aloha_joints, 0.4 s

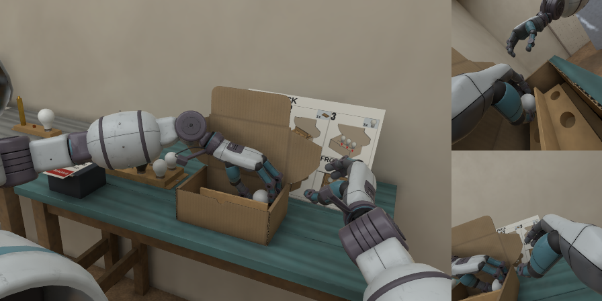R joints 69 65 -31 116 30 -21 93, 816 -257 172, 52 75 -42, 83 -32 46, 60, tips 21 18 153, 30 98 155, 6 98 154. L joints 109 29 -70 84 104 -44 -47, 863 -92 66, 23 -37 -90, -9 91 -40, 42, tips 21 -26 153, 34 -88 155, 9 -87 154. Torso joints 273. Base. Camera 23 -446 561, 81 45 -38, 49 -87 3
[1.908, 0.511, -1.225, 1.462, 1.822, -0.771, -0.816, 0.35, 0.021, -0.026, 0.153, 0.034, -0.088, 0.155, 0.009, -0.087, 0.154, 1.208, 1.131, -0.549, 2.025, 0.530, -0.358, 1.617, 0.50, 0.021, 0.018, 0.153, 0.030, 0.098, 0.155, 0.006, 0.098, 0.154, 0.273, 0.000, 0.000, 0.000]

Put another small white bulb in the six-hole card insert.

[1.964, 0.532, -1.217, 1.490, 1.837, -0.804, -0.767, 0.35, 0.022, -0.026, 0.153, 0.034, -0.089, 0.155, 0.009, -0.088, 0.154, 1.205, 1.130, -0.548, 2.025, 0.528, -0.358, 1.618, 0.50, 0.022, 0.017, 0.153, 0.030, 0.098, 0.155, 0.006, 0.098, 0.154, 0.274, 0.000, 0.000, 0.000]
